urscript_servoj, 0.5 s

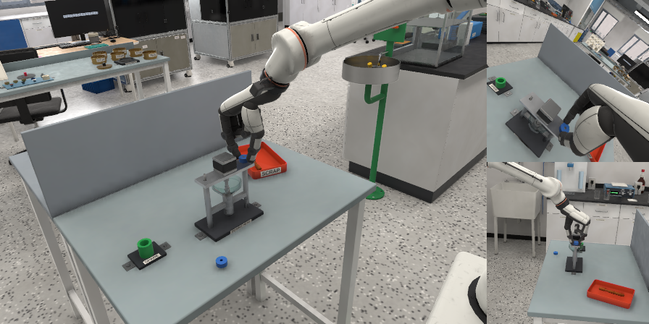R joints 1 6 107 -6 35 -13, 662 14 171, -1 1 -100, 100 1 -1, 7, tips 19 46 176, 23 85 178, 10 62 92, -14 58 82, -31 58 73. Torso joints 474. Base. Camera 136 623 574, 58 -67 -47, -77 -63 -5
servoj([0.0241, 0.1123, 1.8696, -0.0982, 0.6041, -0.2287])
rq_move(242)
set_thumb([0.019, 0.046, 0.176])
set_index([0.023, 0.085, 0.178])
set_middle([0.010, 0.062, 0.092])
set_ring([-0.014, 0.058, 0.082])
set_little([-0.031, 0.058, 0.073])
set_torso([0.474])
set_base([0.000, 0.000, 0.0000])

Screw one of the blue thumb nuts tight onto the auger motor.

servoj([-0.0926, 0.1209, 1.8630, -0.6756, 0.7270, 0.6091])
rq_move(255)
set_thumb([0.026, 0.071, 0.168])
set_index([0.026, 0.062, 0.169])
set_middle([0.010, 0.064, 0.089])
set_ring([-0.015, 0.061, 0.079])
set_little([-0.030, 0.059, 0.073])
set_base([0.000, 0.000, -0.0005])
